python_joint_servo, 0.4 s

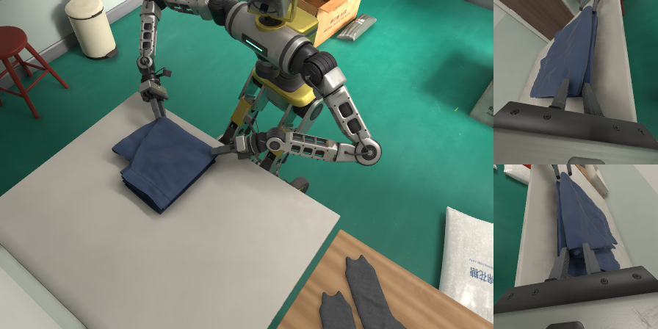R joints 72 73 -99 115 -22 18 -153, 428 -152 51, 39 84 -38, 58 9 81, 27. L joints 3 59 -32 136 -145 29 -46, 388 106 51, 63 -67 -38, -58 -9 -81, 26. Torso joints 306. Base. Camera 848 691 1052, -41 -39 -82, -71 70 2
right.servo_j([1.250, 1.281, -1.735, 2.010, -0.387, 0.313, -2.676])
right.gripper.move(0.027)
left.servo_j([0.052, 1.024, -0.555, 2.380, -2.530, 0.505, -0.798])
left.gripper.move(0.026)
torso.move(0.306)
base.move(0.000, 0.000, 0.000)

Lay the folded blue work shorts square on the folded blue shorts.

right.servo_j([1.226, 1.330, -1.711, 2.012, -0.370, 0.359, -2.706])
left.servo_j([-0.026, 1.104, -0.500, 2.407, -2.527, 0.442, -0.774])
left.gripper.move(0.028)
